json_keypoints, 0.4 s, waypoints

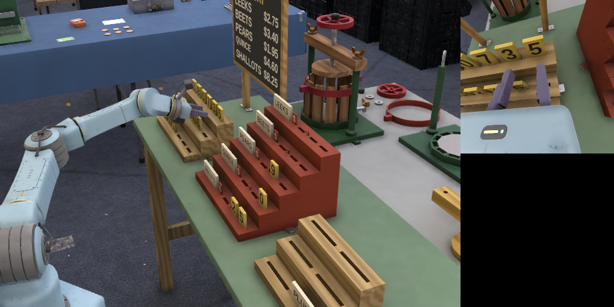R 836 -2 144, 71 -60 -37, -64 -76 0, 39. Base. Camera -555 -861 893, 77 42 -48, 47 -88 -3
{"arm": {"points": [750.5, 69.7, 188.0, 854.8, 20.3, 143.9, 816.7, -24.9, 143.9]}, "base": [0.0, 0.0, 0.000]}

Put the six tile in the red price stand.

{"arm": {"points": [775.3, 96.3, 172.9, 879.5, 47.1, 128.2, 841.4, 2.0, 127.9]}, "base": [-0.1, -0.1, 0.000]}
